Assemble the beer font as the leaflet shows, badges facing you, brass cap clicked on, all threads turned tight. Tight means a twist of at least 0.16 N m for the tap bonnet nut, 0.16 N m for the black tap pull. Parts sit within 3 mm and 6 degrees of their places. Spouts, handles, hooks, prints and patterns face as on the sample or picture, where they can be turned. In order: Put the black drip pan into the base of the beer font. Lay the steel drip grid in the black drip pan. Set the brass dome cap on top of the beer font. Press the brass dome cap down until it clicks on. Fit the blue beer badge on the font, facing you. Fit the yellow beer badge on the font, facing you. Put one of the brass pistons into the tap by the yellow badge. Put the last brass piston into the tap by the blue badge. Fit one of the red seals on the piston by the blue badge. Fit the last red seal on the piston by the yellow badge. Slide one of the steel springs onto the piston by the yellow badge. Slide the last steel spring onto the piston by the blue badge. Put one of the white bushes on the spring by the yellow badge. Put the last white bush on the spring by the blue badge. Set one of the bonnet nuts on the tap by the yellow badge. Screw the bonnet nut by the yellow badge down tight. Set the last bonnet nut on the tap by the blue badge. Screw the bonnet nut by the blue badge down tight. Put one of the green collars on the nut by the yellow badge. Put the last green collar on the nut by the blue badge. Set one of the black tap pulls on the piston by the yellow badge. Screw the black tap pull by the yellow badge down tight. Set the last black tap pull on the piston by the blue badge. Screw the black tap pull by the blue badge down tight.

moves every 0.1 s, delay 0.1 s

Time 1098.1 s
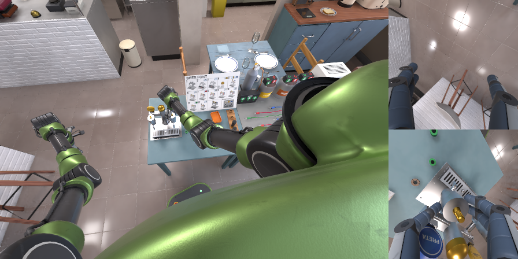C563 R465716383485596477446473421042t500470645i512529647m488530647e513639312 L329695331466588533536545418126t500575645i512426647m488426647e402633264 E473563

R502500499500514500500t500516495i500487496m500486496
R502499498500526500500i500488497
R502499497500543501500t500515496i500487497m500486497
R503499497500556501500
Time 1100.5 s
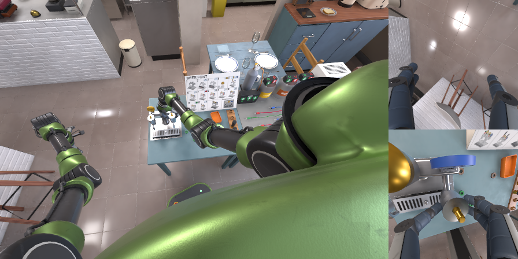C564 R464716382528596497596472494040t500470645i512527646m488527647e514639312 L329695331466588533536545418126t500575645i512426647m488426647e403633264 E473563

R502499500501530500500
hold
hold
hold
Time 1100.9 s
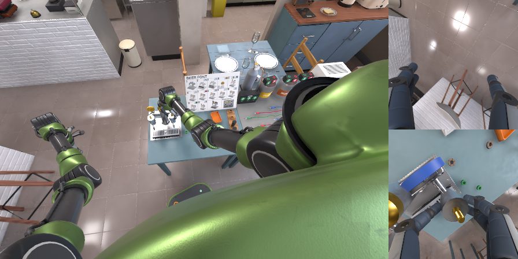C564 R463716382525596488588472462040t500470645i512527646m488527647e514639312 L329695331466588533536545418126t500575645i512426647m488426647e402633264 E473563

hold
Rt500508498i500494498m500494498
Rt500501500i500499500m500499500
R501499499501498500500t500499500i500502500m500502500
R501499499501496500500t500498500i500503500m500503500
R501500498501486500500t500497500i500504500m500504500
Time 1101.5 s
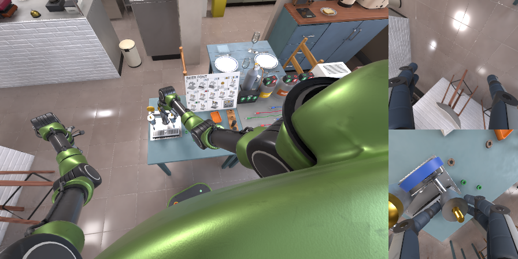C563 R463716382525596489589472463044t500468645i512529647m488529647e514640312 L329695331466588533536545418126t500575645i512426647m488426647e402633264 E473563

R501500498500473499500
R501499498500456499500
R501499498500444500500t500501500i500502500m500502500
R502499497500437500500t500501500
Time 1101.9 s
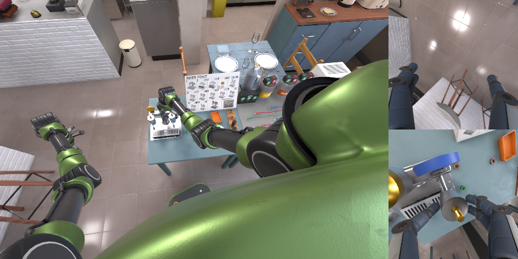C563 R464716382529596501596471505049t500466645i512532647m488532647e513639313 L329695331466588533536545418126t500575645i512426647m488426647e402633264 E473563

R502499496500434500500
R503499497500433500500t500500501
R503499497500433500500
R503499498500433500500
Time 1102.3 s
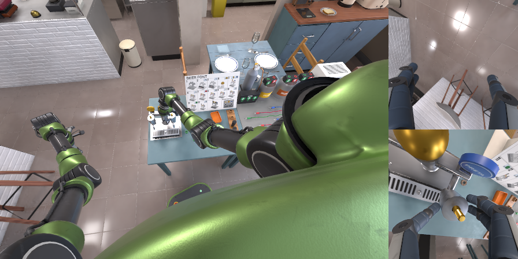C563 R464716382516596523555472578049t500466646i512533647m488533647e513639313 L329695331466588533536545418126t500575645i512426647m488426647e402633264 E473563

R503499498500433500500
R503499499500433500500
R504500499500433499500
R504499500500434499500
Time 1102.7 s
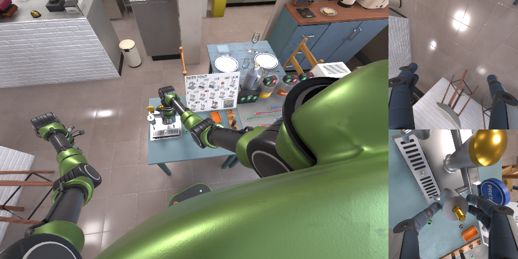C563 R464716382497596528491472595049t500466646i512533647m488533647e513639313 L329695331466588533536545418126t500575645i512426647m488426647e402633264 E473563

R503499500500433499500
R503499500500433499500
R503499500500433499500
R503499501500433499500
